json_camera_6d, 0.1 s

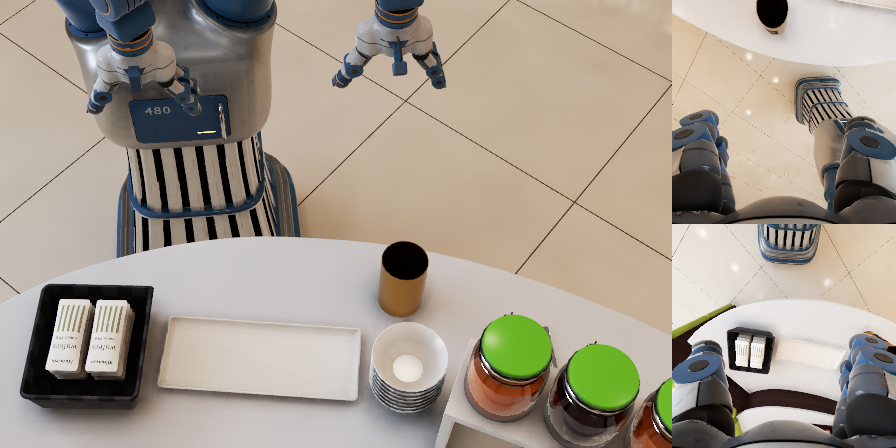R -280 -182 1417, -2 57 82, 99 -8 8, 115, tips 0 -72 116, 15 70 117, -15 70 117. L 80 -222 1429, -2 57 82, -99 8 -8, 115, tips 0 72 116, 15 -71 117, -15 -71 117. Camera 1436, 2 -57 -82
{"right": {"position": [-0.280, -0.182, 1.417], "rotation": [-0.109, -0.820, 0.561, 0.994, -0.079, 0.077], "gripper": 0.115, "thumb": [0.000, -0.072, 0.116], "index": [0.015, 0.070, 0.117], "middle": [-0.015, 0.070, 0.117]}, "left": {"position": [0.080, -0.222, 1.429], "rotation": [0.109, 0.820, -0.562, -0.994, 0.079, -0.078], "gripper": 0.115, "thumb": [0.000, 0.072, 0.116], "index": [0.015, -0.071, 0.117], "middle": [-0.015, -0.071, 0.117]}}

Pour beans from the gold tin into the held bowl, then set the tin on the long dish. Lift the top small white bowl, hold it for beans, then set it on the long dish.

{"right": {"position": [-0.280, -0.181, 1.418], "rotation": [-0.108, -0.821, 0.561, 0.994, -0.078, 0.078], "gripper": 0.115, "thumb": [0.000, -0.072, 0.116], "index": [0.015, 0.070, 0.117], "middle": [-0.015, 0.070, 0.117]}, "left": {"position": [0.080, -0.221, 1.430], "rotation": [0.109, 0.821, -0.561, -0.994, 0.078, -0.078], "gripper": 0.115, "thumb": [0.000, 0.072, 0.116], "index": [0.015, -0.071, 0.117], "middle": [-0.015, -0.071, 0.117]}}
